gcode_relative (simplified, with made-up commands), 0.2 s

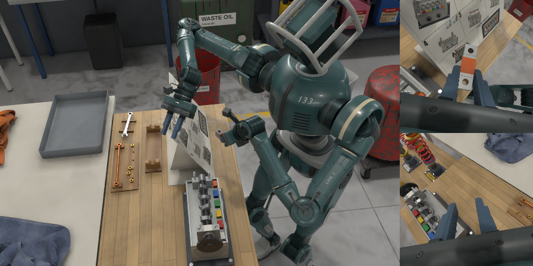R 463 -223 329, 71 26 -65, 35 -94 1, 30. L 274 -142 244, -5 -67 -74, -100 7 1, 21. Base. Camera 968 645 1257, -43 -59 -68, -78 63 -5

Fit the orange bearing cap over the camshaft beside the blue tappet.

T2 G91 G1 X14.8 Y7.9 Z4.0 A0.0 B0.0 C8.3 S0.3
